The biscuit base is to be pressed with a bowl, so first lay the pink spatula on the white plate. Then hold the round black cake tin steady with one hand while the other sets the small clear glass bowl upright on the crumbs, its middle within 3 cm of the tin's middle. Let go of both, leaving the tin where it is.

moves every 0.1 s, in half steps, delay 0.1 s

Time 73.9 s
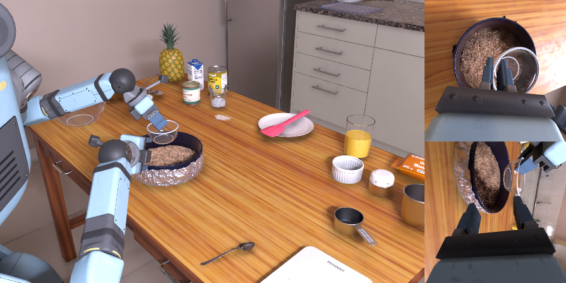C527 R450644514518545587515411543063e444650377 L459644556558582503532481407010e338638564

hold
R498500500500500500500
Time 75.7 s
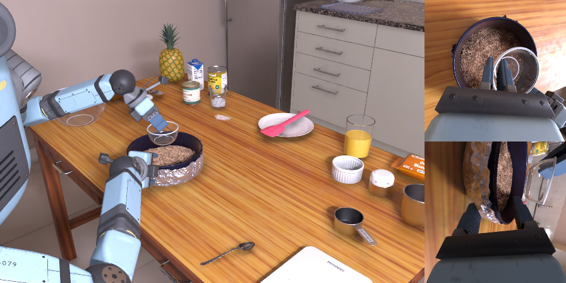C527 R453660520518547586512412545063e453636380 L459644556558582504532481407010e338638564

R501510504
hold
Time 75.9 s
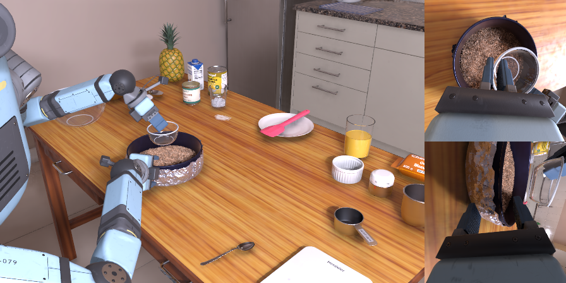C527 R453662521518547586512412545063e453636381 L459644556558582504532481407010e338638564

hold
R500500498500500500496 L500504500
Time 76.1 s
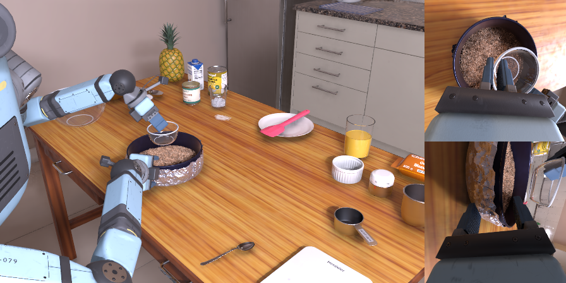C527 R453662521518547587512412545063e453636381 L459644556558582504532481407010e338638564

L500508500
L500514500
